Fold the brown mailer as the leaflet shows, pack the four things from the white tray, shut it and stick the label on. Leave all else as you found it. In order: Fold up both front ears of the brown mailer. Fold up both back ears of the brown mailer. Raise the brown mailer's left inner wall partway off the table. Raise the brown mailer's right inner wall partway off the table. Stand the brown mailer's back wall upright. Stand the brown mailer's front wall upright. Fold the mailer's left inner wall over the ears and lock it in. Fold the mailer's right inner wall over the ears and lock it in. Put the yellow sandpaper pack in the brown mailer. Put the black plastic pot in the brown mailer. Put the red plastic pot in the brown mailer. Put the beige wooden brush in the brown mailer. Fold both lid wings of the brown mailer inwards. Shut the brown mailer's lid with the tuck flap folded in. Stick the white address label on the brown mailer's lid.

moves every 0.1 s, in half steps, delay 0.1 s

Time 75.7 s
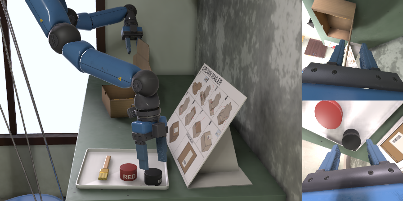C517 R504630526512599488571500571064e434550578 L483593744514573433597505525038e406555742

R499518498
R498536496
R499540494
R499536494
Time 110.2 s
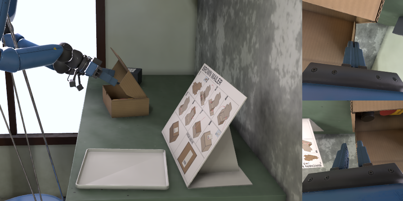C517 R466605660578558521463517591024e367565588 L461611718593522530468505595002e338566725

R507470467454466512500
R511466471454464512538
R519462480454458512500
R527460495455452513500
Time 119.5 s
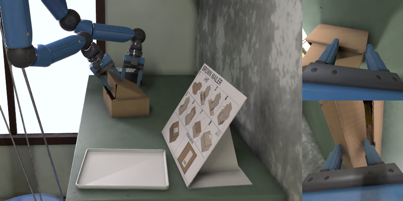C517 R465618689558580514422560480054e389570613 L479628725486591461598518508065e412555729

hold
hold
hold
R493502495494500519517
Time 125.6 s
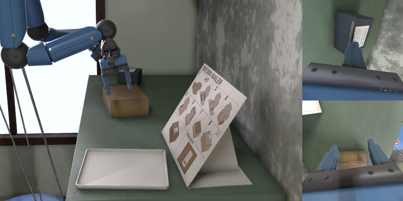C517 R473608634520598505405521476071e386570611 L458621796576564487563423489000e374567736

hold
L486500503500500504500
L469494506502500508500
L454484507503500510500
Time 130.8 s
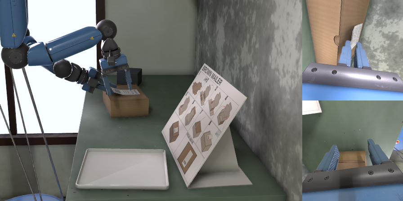C517 R473608634520598505405521476071e386570611 L464621686588542523541409510013e355570722

hold
hold
L500498500
hold
hold
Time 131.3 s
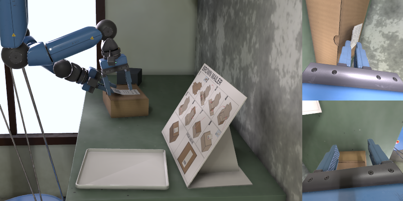C517 R473608634520598505405521476071e386570611 L464621686588542523541409510013e355570722

hold
L487498498
L477496496
L472496495500502500500
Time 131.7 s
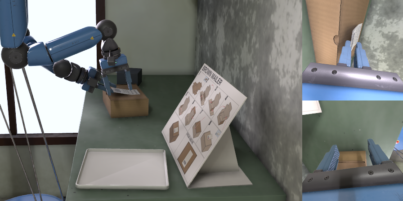C517 R473608634520598505405521476071e386570611 L463621686588542523541409510013e355570723

L475494496500502504487
L490488499494500519500
L508486502490498535500
L537502509489500542500
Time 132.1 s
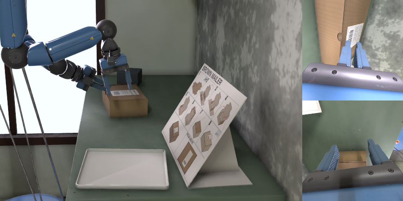C517 R473608634520598505405521476071e386570611 L459619686583551521550414513002e353569725

L557520512491502542500
L542532509494500526500
L514536501
L500522500
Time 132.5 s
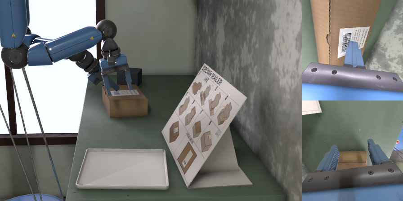C517 R473609634520598505405521476071e386570611 L468624688568571518569430517000e360570718

L496504500
L496490500
L504476503
L537476509
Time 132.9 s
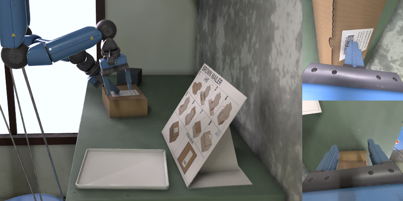C517 R473608634520598505405521476071e386570611 L468623688568571518569429517000e360570718

L561492516
L545514512
L515528503
L500522500
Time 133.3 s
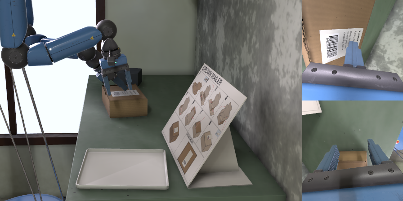C517 R473608634520598505405521476071e386570611 L477623690568571518569430517000e366570715

L497504499
L496490500
L504476503
L537478509
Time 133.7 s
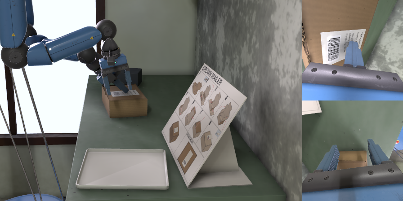C517 R473608634520598505405521476071e386570611 L477623690569571518569429517000e366570715

L561492516
L545512512
L515528503
L500522500
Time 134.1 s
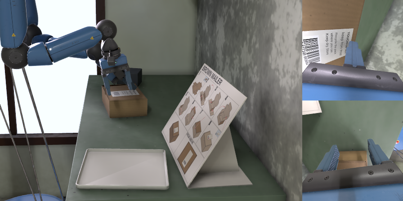C517 R473608634520598505405521476071e386570611 L486622692568571518569430517000e372570712

hold
hold
hold
hold
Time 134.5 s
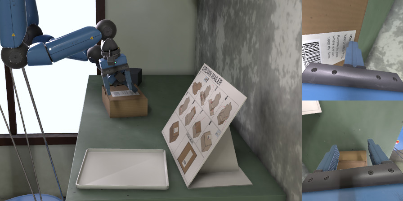C517 R473608634520598505405521476071e386570611 L486624692569570518568429517000e373570712

L489474508
L478442519499500503540
L464438534498500501540
L448454547500500500540
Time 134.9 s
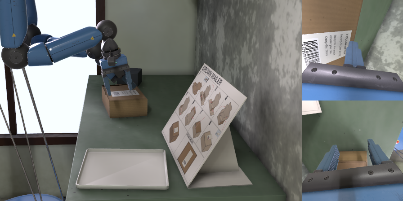C517 R473609634520598505405521476071e386570611 L483616695568571517569430517000e367570715

L441460555500500500540
L442462557500500500540
L442464557502500499538
L444464556
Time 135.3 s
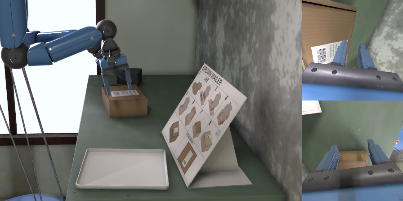C517 R473608634520598505405521476071e386570611 L471608707568571517569430517043e352570719

L444464556
L448466551
L469480531
L490494510
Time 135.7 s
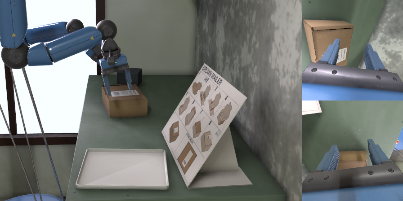C517 R473608634520598505405521476071e386570611 L459600718568571517569429517060e340567719

hold
hold
L502500499
hold
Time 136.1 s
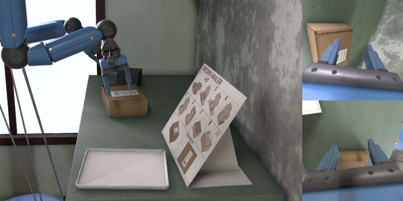C517 R473608634520598505405521476071e386570611 L459600719568571517569429517060e340567719

hold
hold
hold
hold
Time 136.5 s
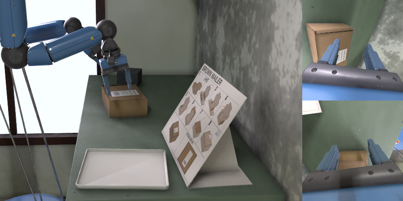C517 R473608634520598505405521476071e386570611 L459600719568571517569429517060e340567720

hold
hold
hold
hold
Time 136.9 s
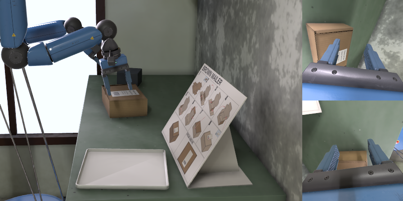C517 R473608634520598505405521476071e386570611 L459600719568571517569429517060e340567720

hold
hold
hold
hold
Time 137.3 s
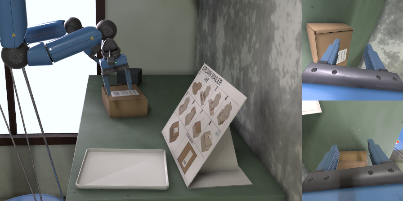C517 R473608634520598505405521476071e386570611 L459600719568571518569429517060e340567720

done
